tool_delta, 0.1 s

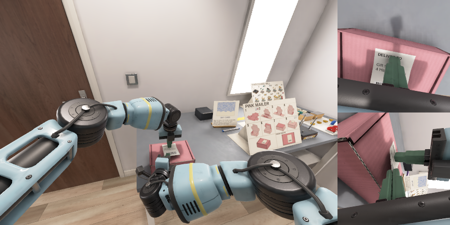R -4 438 375, 18 28 94, -3 -96 29, 0. L 3 444 457, -2 100 9, 99 1 16, 0. Base. Camera 530, 0 47 88, 100 0 0

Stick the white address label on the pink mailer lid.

R500500499500499500514 L500501503500500500501 B500500500
